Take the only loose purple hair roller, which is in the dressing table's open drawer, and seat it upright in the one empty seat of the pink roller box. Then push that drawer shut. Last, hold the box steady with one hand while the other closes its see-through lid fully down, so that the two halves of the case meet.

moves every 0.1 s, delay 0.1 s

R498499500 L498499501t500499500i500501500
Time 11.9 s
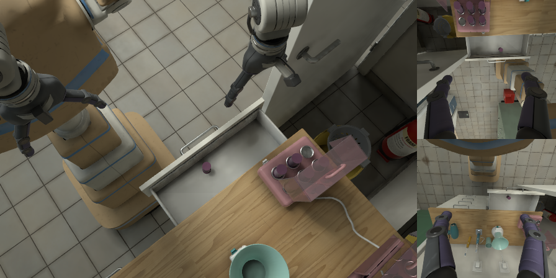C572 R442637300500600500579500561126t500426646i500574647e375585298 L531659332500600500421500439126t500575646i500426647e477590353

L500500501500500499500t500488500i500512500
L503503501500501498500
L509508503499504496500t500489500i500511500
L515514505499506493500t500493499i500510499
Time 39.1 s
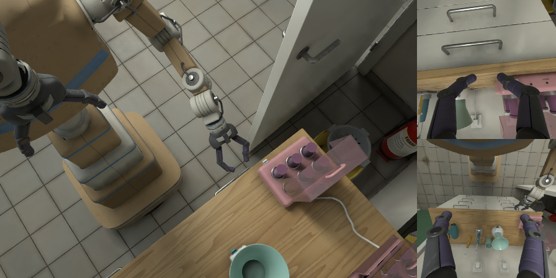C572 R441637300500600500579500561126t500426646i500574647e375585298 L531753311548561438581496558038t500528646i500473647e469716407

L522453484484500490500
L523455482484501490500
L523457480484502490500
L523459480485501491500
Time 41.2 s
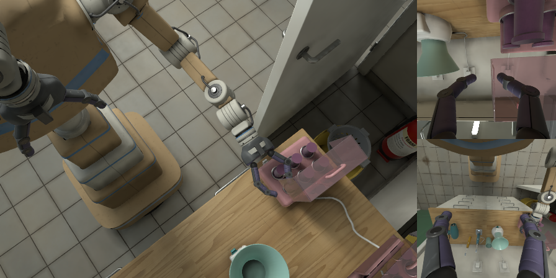C572 R442637300500600500579500561126t500426646i500574647e375585298 L553722287556521420582499557038t500528646i500473647e480714388

L480498485
L476499482t500493499
L475498482t500491498
L476498483t500493498
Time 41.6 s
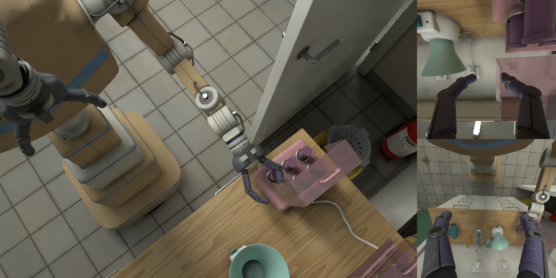C572 R442637300500600500579500561126t500426646i500574647e375585298 L547722282556522420582499557042t500532647i500473647e477716385

L476498484t500493498
L477498485
L477498484
L478498484
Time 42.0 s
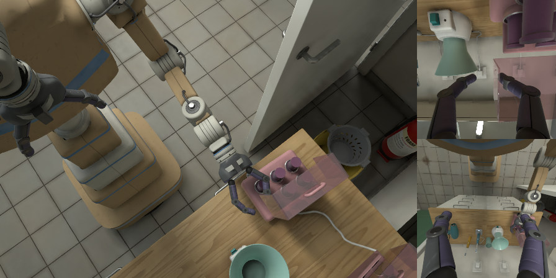C572 R442637300500600500579500561126t500426646i500574647e375585298 L537722274556522420582499557038t500527646i500473647e471718379

L479498485
L481498487
L485499490t500496500
L490499494
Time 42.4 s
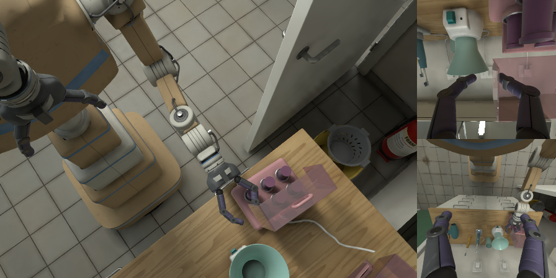C572 R441637300500600500579500561126t500426646i500574647e375585298 L530722268556522420582499557037t500527646i500473647e467718375

L493498497
L496498499500500500500
Lt500497499
hold
